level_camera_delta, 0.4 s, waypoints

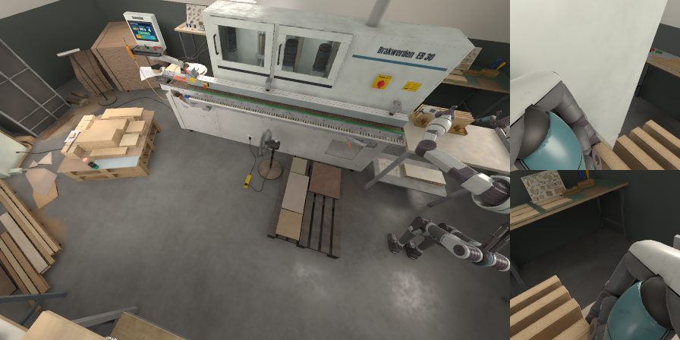R 2204 1129 1325, -28 75 60, 92 2 40, 0, tips 30 55 100, 26 60 154, 9 55 93. L 1764 1130 1453, 39 71 59, 76 11 -64, 0, tips 29 -55 100, 24 -71 157, 9 -55 93. Base. Camera 2154, 1 84 54, 100 -1 0

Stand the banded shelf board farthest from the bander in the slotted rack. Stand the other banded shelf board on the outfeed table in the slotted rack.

R493510505501497501500t500500500i507466481 L514510501500504499500t500500500i510545478 B500500500
